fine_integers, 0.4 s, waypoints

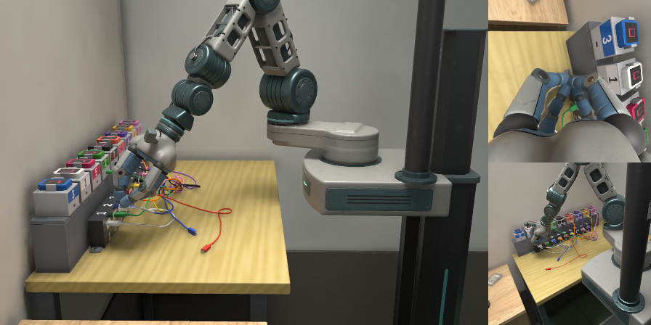R 570 246 115, 53 37 -76, 61 -79 5, 9, tips 0 -17 158, 7 0 156, 0 11 158, -8 0 156. Base. Camera 267 1257 479, 5 -96 -27, -100 -5 0
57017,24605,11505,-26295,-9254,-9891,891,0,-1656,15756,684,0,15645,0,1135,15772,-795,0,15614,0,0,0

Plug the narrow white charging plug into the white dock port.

54377,27085,8162,-23937,-13015,-9796,0,0,742,14253,-2431,0,13132,0,-2374,13166,2334,0,13204,-1,0,-2
